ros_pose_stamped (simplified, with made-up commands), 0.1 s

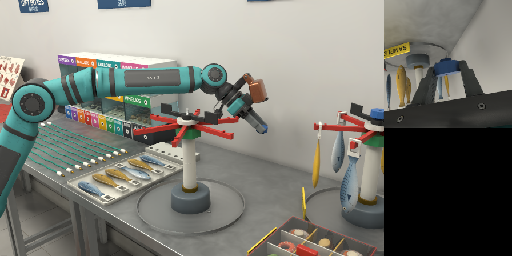R 993 -372 171, 51 -54 -67, 73 69 0, 36. Base. Camera 310 -1249 528, 42 85 -31, 89 -45 -3
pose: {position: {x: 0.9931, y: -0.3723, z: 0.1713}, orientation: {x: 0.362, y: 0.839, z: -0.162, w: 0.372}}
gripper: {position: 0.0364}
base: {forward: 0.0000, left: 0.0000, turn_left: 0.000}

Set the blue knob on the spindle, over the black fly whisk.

pose: {position: {x: 0.9307, y: -0.3512, z: 0.2334}, orientation: {x: 0.233, y: 0.893, z: -0.095, w: 0.373}}
gripper: {position: 0.0000}
base: {forward: 0.0000, left: 0.0003, turn_left: 0.000}
